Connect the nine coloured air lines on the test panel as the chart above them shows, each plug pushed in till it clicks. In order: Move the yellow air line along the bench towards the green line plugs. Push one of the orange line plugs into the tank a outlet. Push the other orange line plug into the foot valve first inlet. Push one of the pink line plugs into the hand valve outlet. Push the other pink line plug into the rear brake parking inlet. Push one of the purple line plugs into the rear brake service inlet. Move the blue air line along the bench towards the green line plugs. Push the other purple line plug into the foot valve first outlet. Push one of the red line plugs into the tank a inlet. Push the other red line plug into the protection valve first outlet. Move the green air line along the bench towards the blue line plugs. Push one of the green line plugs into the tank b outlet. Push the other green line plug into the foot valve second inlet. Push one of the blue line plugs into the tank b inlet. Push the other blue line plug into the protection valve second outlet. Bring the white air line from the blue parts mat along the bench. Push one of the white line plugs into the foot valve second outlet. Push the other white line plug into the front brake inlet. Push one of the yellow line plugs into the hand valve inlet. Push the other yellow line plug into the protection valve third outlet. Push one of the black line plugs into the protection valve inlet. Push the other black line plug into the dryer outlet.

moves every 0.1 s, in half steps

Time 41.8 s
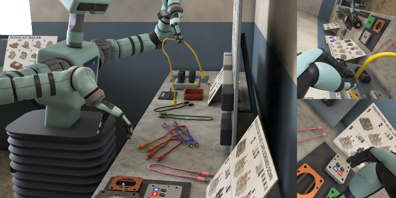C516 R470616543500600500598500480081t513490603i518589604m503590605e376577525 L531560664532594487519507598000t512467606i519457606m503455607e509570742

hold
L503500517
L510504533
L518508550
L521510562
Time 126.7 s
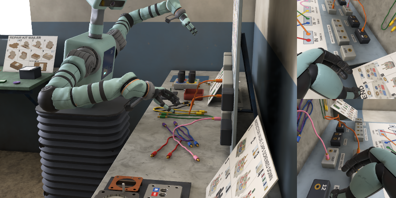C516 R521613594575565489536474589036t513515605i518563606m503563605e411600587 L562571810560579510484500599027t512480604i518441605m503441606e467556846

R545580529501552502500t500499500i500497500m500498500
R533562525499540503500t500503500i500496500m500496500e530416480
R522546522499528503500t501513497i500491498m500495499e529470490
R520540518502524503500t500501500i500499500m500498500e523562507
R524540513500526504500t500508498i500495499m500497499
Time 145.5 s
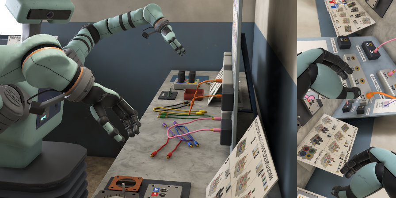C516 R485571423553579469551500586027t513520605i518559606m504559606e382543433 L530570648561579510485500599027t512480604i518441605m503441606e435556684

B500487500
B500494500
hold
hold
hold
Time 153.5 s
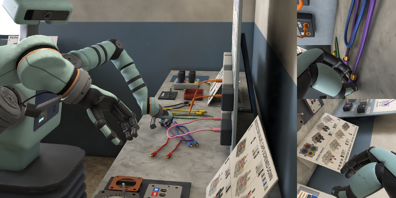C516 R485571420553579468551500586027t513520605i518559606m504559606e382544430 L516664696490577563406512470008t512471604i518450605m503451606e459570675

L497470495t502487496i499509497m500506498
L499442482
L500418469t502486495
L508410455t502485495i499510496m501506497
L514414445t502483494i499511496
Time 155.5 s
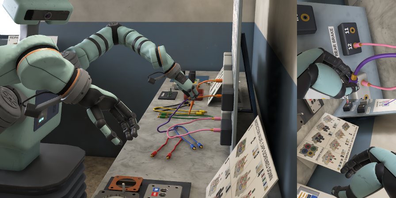C516 R485571420553579468551500586027t513520605i518559606m504559606e382543430 L538609616538576553435481574008t512471605i518450605m504452605e463553668

L516516405510556508500e552494458
L516528409511556507500
L516540414510556506500t504481492
L520558423512556505500
L523570440514556503500
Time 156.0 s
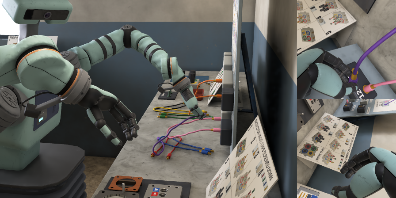C516 R485571420553579468551500586027t513520605i518559606m504559606e382543430 L545621592557574536483468593008t512471604i518450606m504452605e477555656

L523574461513556502500
L520568479512554500500
L514550492509540499500
L508530498505524497500
L503514501502512499500
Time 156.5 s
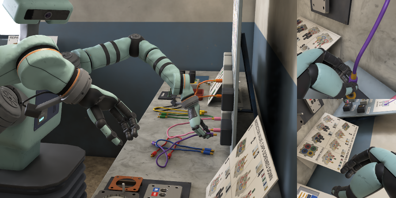C516 R485571420553579468551500586027t513520605i518559606m504559606e381543430 L550634587568571520516460590008t513471604i518450606m504452605e484563650

Lt502487496i500509497m500506498
hold
hold
hold
hold
L495498503
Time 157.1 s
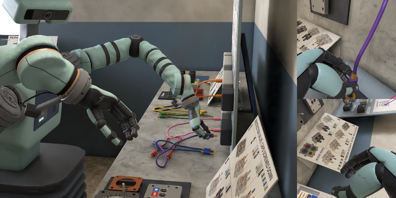C516 R485571420553579468551500586027t513520605i518559606m504559606e381543430 L550635586568571519518460590008t513472604i519450606m504452606e484563650

hold
L498496504
hold
hold
L504498500501506502500
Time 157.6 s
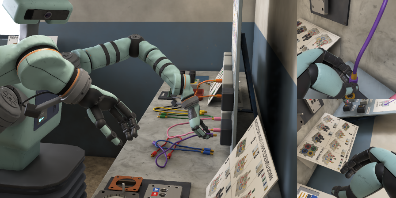C516 R485571420553579468551500586027t513520605i518559606m504559606e381543430 L550635587568571518518459590008t513472604i519450606m504452606e484563651

L513498499501512502500e509504488
L512496497e507500489
L508496498
L509496499
L507496500
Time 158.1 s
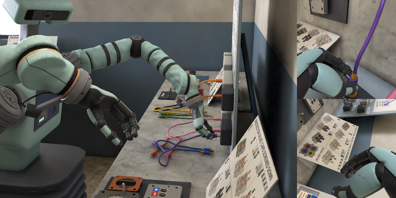C516 R485571420553579468551500586027t513520605i518559606m504559606e381543430 L553635586568572515523459588008t513472604i519450606m504452606e485564648

hold
L501498502t501485495i499510496
Lt501483495i499511496m500506497
Lt501482493i498512495m500507496
L501498502t501481493i498513495
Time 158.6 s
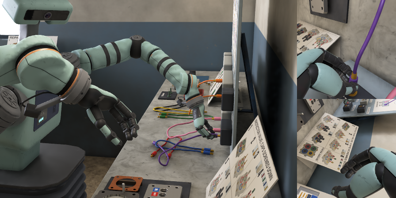C516 R485571420553579468551500586027t513520605i518559606m504559606e382543430 L553635586568572515523459588008t513471605i519450606m504452606e486564648

L504498500
L509498499
L512498500
L509498499
L507498500
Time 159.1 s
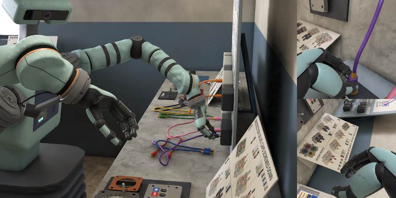C516 R484571420553579468551500586027t513520605i518559606m504559606e382543430 L555635585568572516523459588008t514471604i518449606m503452605e486565647

hold
hold
hold
L499498503t499491497i500507498m500504499
L493498504t499500500i500501500m500500501
L487500505499498498500t500501500i500499500m500499500
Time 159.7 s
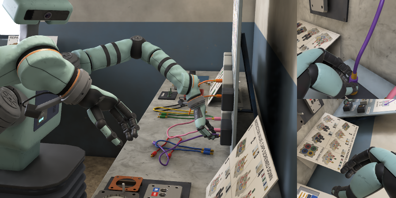C516 R485571420553579468551500586027t513520605i518559606m504559606e382544430 L554635586568572516523459589010t513473605i518449606m503452606e486564648

L480502505499496494500t501501500i500498500m500498500
L479502503499496494500t501501499i500498499m500497499
L485500502497494495500t501502500i500497500m500497500
L491500501t500505500i500496500m500493500
Lt499504500
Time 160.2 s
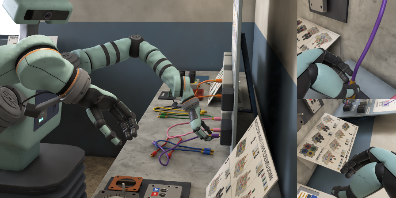C516 R484571420553579468551500586027t513520605i518559606m504559606e381543430 L551636586570569517517460590017t514475605i518445606m503447606e484564650

hold
hold
Lt500496500i500504500m500504500
Lt500494500i500506500m500506500
Li500507500
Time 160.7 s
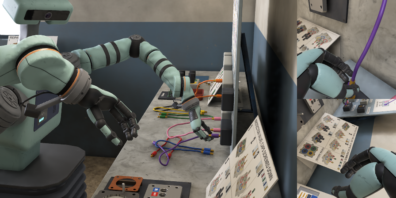C516 R485571420553579468551500586027t513520605i518559606m504559606e381543430 L551636586570569517517460590016t513475605i518446606m503446606e484564650

Lt500495500i500507500m500506500
Lt500496500i500507500m500506500
Lt500501500i500507500m500506500
Lt500498499i500504499m500501499
Lt500492498i499504498m500502498
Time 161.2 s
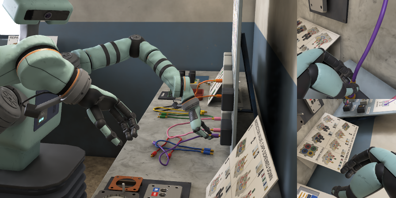C516 R485571420553579468551500586027t513520605i518559606m504559606e381543430 L551636586570569517517460590007t513473605i518455606m503452606e484564650

Lt501486496i499506497m500503498
Lt501484495i499509496m501505498
Lt501487496i499508497
Lt500490497i499507497m500504498
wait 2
L500494500
L503492501
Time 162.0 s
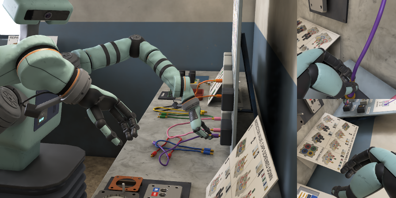C516 R485571420553579468551500586027t513520605i518559606m504559606e381543430 L551636586570569517517460590005t513471605i517455605m503452605e484564650

L505494501
L509496499t501488496i500509497m501505498
L512498500t501486495
L514498501i499510496
L514498501
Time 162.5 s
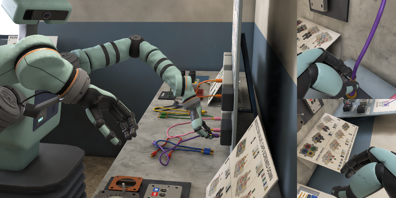C516 R484571420553579468551500586027t513520605i518559606m504559606e382544430 L552635586570569517518460590004t515470604i519454606m503453605e485564649

L513498502
L514498503
L514498503
L514498503
L511498503
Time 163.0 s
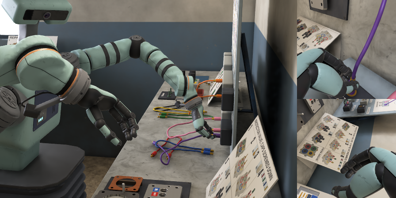C516 R484571420553579468551500586027t513520605i518559606m504559606e382544430 L553635586570569517518460590004t516470604i518454606m503452605e485564648

L511496503
hold
hold
hold
L505498501
L501498502e499492498
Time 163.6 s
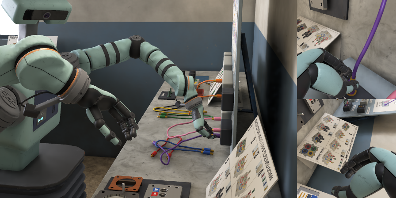C516 R484571420553579468551500586027t513520605i518559606m504559606e382544430 L553635586570569517518460590004t516470604i518454606m503452605e486564648

L496498500
L493498500
L494496501
hold
Lt499488496i499509496
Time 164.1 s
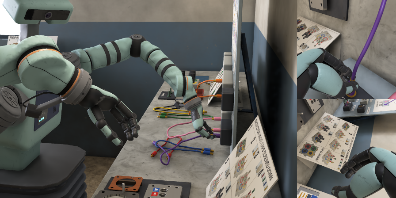C516 R485571420553579468551500586027t513520605i518559606m504559606e382543430 L553635586570569517517460590004t514470604i518454606m503452605e485563649

Lt499490497i499508497m500504498
Lt499491497i499507497
Lt499495498i500503498m500501499
Lt499502500i500495500m500494500
Lt499508500i500489500m500491500
Lt499508500i500489500m500491500
Lt499507500
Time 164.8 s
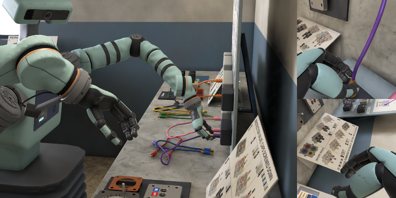C516 R485571420553579468551500586027t513520605i518559606m504559606e381543430 L553635586570569517517460590016t513475604i517447605m503446605e485563649

L498498501t500503500i500497500
hold
hold
L494490501499492503500
L488482503499482505500
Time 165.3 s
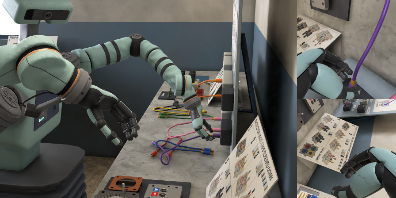C516 R485571420553579468551500586027t513520605i518559606m504559606e381543430 L552634586568570520514460591025t513479604i517442605m503442605e485562649

L475470505496466509500
L464458510494452513500
L457458518491446517500
L455462527490444515500
L459468536489442513500
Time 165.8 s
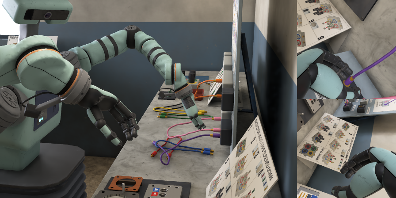C516 R485571420553579468551500586027t513520605i518559606m504559606e381543430 L541625591544580541475467591025t513479604i517442605m503442605e481554651

L461474544488442514500
L462482550485444514500
L465488555486444511500
L470494560485444509500e470490527
L474498562484444507500
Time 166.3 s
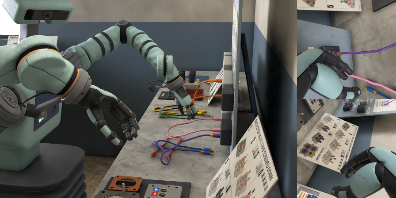C516 R485571420553579468551500586027t513520605i518559606m504559606e382543430 L531622606512589544433475570025t513479604i517442605m503442605e473550659

L477504563482446506500
L478508564483446503500
L480510565484444500500
L482512564483444499500
L482516564483446499500
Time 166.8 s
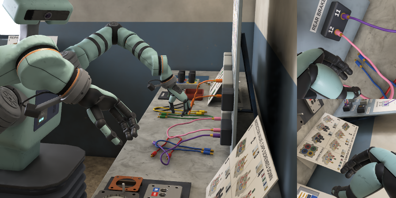C516 R485571420553579468551500586027t513520605i518559606m504559606e382543430 L525626623491596528406483530025t513479604i517442605m503442605e462553669

L482520564484444496500
L483522561484444493500
L485524560486446492500
L484530559487446489500
L482536552487444489500
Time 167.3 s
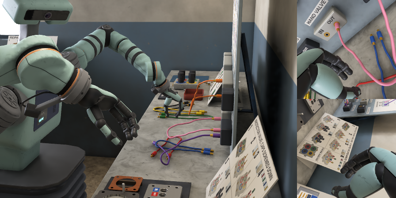C516 R485571420553579468551500586027t513520605i518559606m504559606e382543430 L521634639489599507403491480025t513479604i517442605m503442605e452556676

L482544543488444488500
L482552532491444485500
L485556514493446484500e534508487
L490558499493446484500
L496554489495446484500
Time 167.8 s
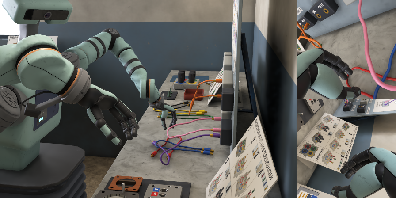C516 R485571420553579468551500586027t513520605i518559606m504559606e382543430 L518649643503600496425500433025t513479604i517442605m503442605e457559674

L498546485496450486500
L499530487497466488500
L499516491500482493500e525520487
L498506497501492497500
hold
